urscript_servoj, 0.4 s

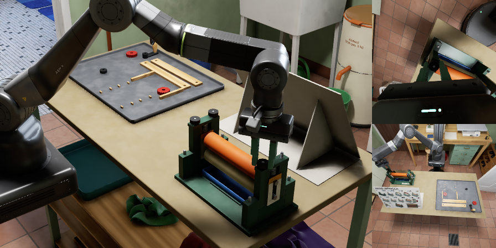R joints 50 55 43 0 82 97, 442 -561 185, 0 0 -100, -54 84 0, 26. Torso joints 499. Base. Camera -288 -1275 890, 50 70 -51, 81 -59 -1
servoj([0.8752, 0.9561, 0.7494, -0.0030, 1.4351, 1.6984])
rq_move(194)
set_torso([0.499])
set_base([0.000, 0.000, 0.0000])

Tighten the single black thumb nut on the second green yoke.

servoj([0.8751, 0.9579, 0.7459, -0.0014, 1.4397, 2.4688])
rq_move(255)
set_base([0.000, 0.000, 0.0002])
